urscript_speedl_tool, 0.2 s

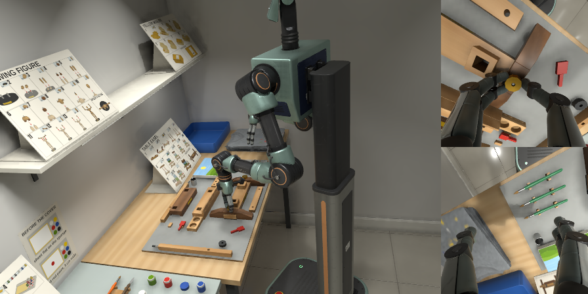R 86 830 1837, 0 100 0, -64 0 -77, 126, tips 0 -75 146, 12 74 147, -12 74 147. L -96 928 1341, 0 100 0, 19 0 -98, 19, tips 0 18 145, 12 -18 146, -12 -17 146. Base. Camera 992, -6 42 90, 99 15 0

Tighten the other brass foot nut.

speedl(in_tool([0.000, 0.000, 0.000, 0.00, 0.00, 0.00]), a=5) # right
rq_move(0) # right
set_thumb([0.000, 0.000, 0.000]) # right
set_index([0.000, 0.000, 0.000]) # right
set_middle([0.000, 0.000, 0.000]) # right
speedl(in_tool([-0.005, -0.003, 0.000, 0.00, 0.00, 2.08]), a=5) # left
rq_move(246) # left
set_thumb([0.000, 0.000, 0.000]) # left
set_index([0.000, 0.000, 0.000]) # left
set_middle([0.000, 0.000, 0.000]) # left
set_base([0.000, 0.000, 0.00])
